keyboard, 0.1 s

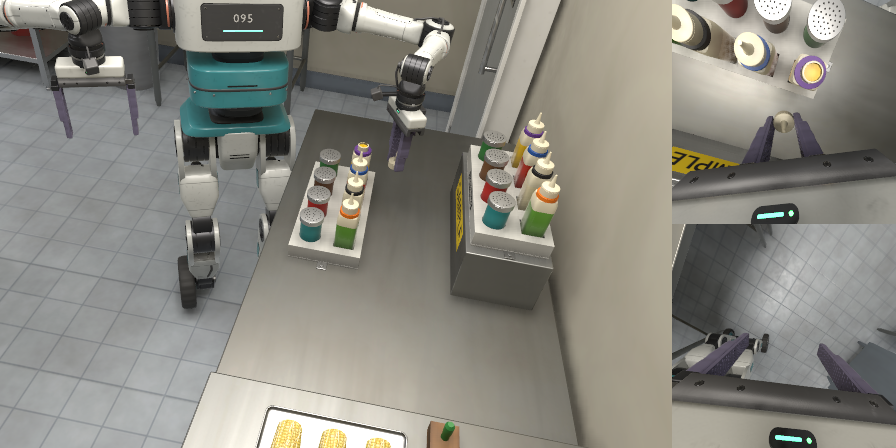R -450 723 1081, 0 100 0, -97 0 -26, 128. L 246 815 1194, 0 100 -1, -30 1 95, 36. Base. Camera 1780, 7 66 75, 99 -11 0

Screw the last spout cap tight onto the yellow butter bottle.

L> a17 r18 w5 q1 x10
